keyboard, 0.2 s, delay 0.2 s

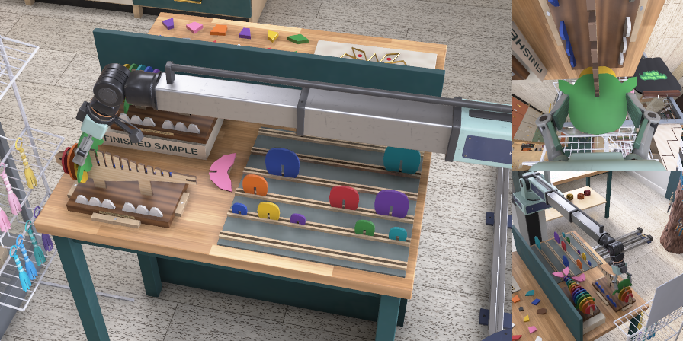R -442 1239 1343, -44 89 11, -25 0 -97, 87. Base. Camera 1384, -3 70 71, 100 4 0

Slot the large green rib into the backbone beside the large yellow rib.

> d4 f2 s1 x10
